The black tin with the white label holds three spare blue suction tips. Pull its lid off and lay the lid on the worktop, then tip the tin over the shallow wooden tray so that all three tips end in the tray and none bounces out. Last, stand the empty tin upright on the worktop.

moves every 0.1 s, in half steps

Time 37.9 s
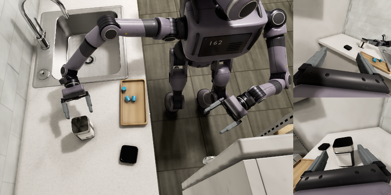C565 R425736344534518408406501466094e459685420 L567723328415511449448495585094e664753393

R495442560499470501500
R498458541500476500500
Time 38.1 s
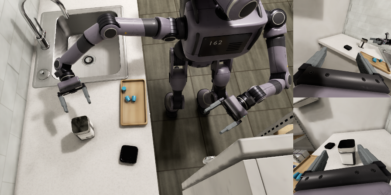C565 R425731349541518411409500458094e459685422 L567723328415511449448495585094e664753393

R498474526500486500500
R499488513499494499500
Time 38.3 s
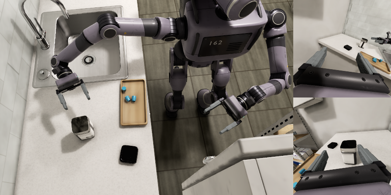C565 R424728353547518413412501453094e459685422 L567723328415511448448495585094e664753393

hold
hold
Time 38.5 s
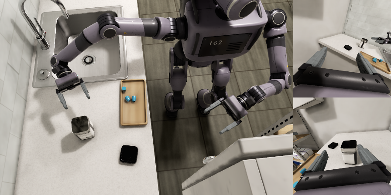C565 R424728353547517413412501452094e458686423 L567723328415511448448495585094e664753393

hold
hold
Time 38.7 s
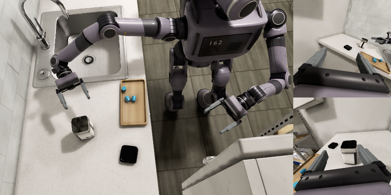C565 R424728353547517413412501452094e458686423 L567723328415511448448495585094e664753393

hold
hold
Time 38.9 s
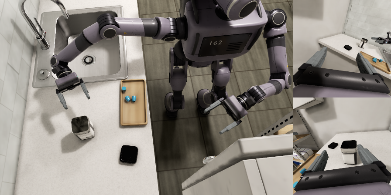C565 R424728353547517413412501452094e458686423 L567723328415511448448495585094e664753393

hold
hold
